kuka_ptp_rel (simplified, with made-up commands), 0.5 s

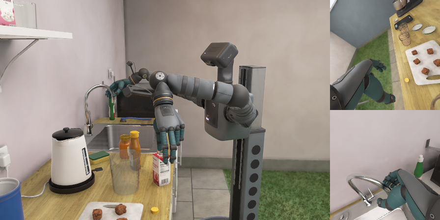R joints 93 81 -67 96 -116 64 -86, 537 -421 205, 66 38 -65, 49 -87 0, 46, tips 15 17 125, 21 77 126, 4 78 125, -12 78 122, -27 80 109. L joints 129 47 -118 69 75 -108 96, 483 420 174, 0 0 -100, -3 -100 0, 80, tips 15 0 125, 23 -94 125, 6 -94 125, -10 -40 66, -22 -39 59. Torso joints 539. Camera 700 1120 474, -29 -93 -23, -95 30 0

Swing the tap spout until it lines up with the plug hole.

R: PTP_REL {A1 -0.60, A2 -0.29, A3 -0.37, A4 1.73, A5 -2.50, A6 0.47, A7 3.57}
R: GRIP(16.3)
R: SET_thumb({thumb_x 0.0, thumb_y 9.8, thumb_z 0.1})
R: SET_index({index_x 0.0, index_y -11.5, index_z 0.1})
R: SET_middle({middle_x 0.0, middle_y -12.3, middle_z 0.2})
R: SET_ring({ring_x 0.0, ring_y -11.1, ring_z 0.2})
R: SET_little({little_x -0.3, little_y -11.7, little_z 0.1})
L: GRIP(79.2)
